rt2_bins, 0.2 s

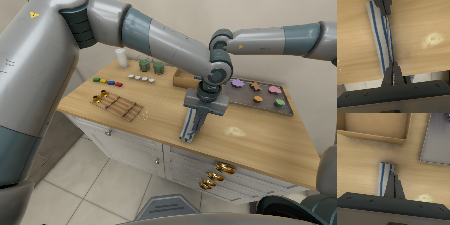R 562 -228 192, 0 1 -100, -42 -91 -1, 2. L 408 -154 190, 0 1 -100, -42 -91 -1, 5. Base. Head -6 49. Camera 133 -11 608, 65 -6 -75, -10 -99 0

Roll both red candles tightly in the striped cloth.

0 122 116 117 128 128 128 254 123 117 118 128 128 128 250 128 128 128 128 128
